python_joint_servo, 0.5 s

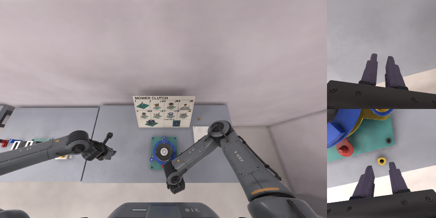R joints 54 6 -130 115 -65 -50 24, 92 -64 61, 0 0 -100, -7 -100 0, 32. L joints 75 73 -120 130 -56 -31 -72, 239 326 158, 0 0 -100, -50 -87 0, 20. Torso joints 643. Base. Head 0 67. Camera 218 0 902, 39 0 -92, 0 -100 0
right.servo_j([0.949, 0.102, -2.271, 2.003, -1.135, -0.871, 0.428])
right.gripper.move(0.032)
left.servo_j([1.301, 1.278, -2.093, 2.268, -0.969, -0.536, -1.252])
left.gripper.move(0.020)
torso.move(0.643)
base.move(0.000, 0.000, 0.000)
head.move(-0.001, 1.169)

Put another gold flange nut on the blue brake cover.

right.servo_j([0.920, 0.252, -2.200, 2.016, -1.007, -0.807, 0.510])
left.servo_j([1.301, 1.278, -2.093, 2.270, -0.969, -0.536, -1.251])
